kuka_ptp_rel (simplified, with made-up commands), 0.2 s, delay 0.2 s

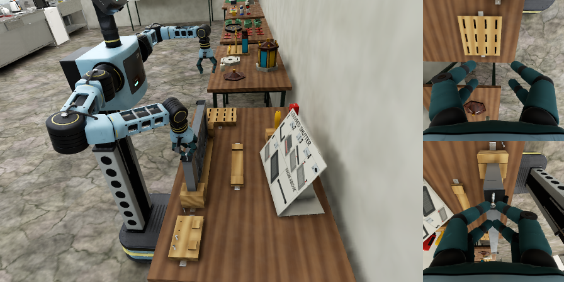R joints 84 87 -94 130 -83 70 40, 351 -257 286, 0 31 -95, -100 0 0, 6, tips 19 -12 132, 19 10 131, -19 5 131, -19 -9 131. L joints 104 98 -102 113 88 -91 16, 365 460 329, 1 1 -100, -100 -1 -1, 57, tips 18 36 131, 19 -37 131, -19 -36 131, -19 36 131. Torso joints 801. Base. Camera 562 -1030 892, -11 80 -59, 99 9 -8

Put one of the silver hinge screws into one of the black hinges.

R: PTP_REL {A1 -1.01, A2 -0.39, A3 -0.56, A4 -0.26, A5 -1.02, A6 -1.21, A7 0.03}
R: GRIP(2.6)
L: GRIP(57.0)
